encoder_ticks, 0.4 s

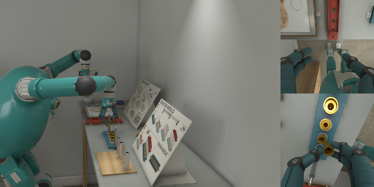R joints 108 66 -77 111 -82 86 46, 466 -161 918, -1 0 -100, -93 -38 1, 12, tips 0 -14 144, 12 16 147, -12 13 146. L joints 123 77 -69 131 -62 93 -7, 343 160 1038, 0 -1 -100, 0 -100 1, 70, tips 0 44 146, 12 -43 147, -12 -43 147. Torso joints 418. Camera 304 -1698 1392, 21 96 -19, 98 -21 4
3276,2800,1167,3309,1115,3021,2573,12,0,-14,144,12,16,147,-12,13,146,3449,2919,1259,3533,1345,3101,1972,70,0,44,146,12,-43,147,-12,-43,147,418

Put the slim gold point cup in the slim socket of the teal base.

3253,2702,1148,3251,1063,2988,2638,0,0,12,130,12,-8,136,-12,-7,136,3450,2920,1261,3533,1345,3101,1973,70,0,44,146,12,-43,147,-12,-43,147,418
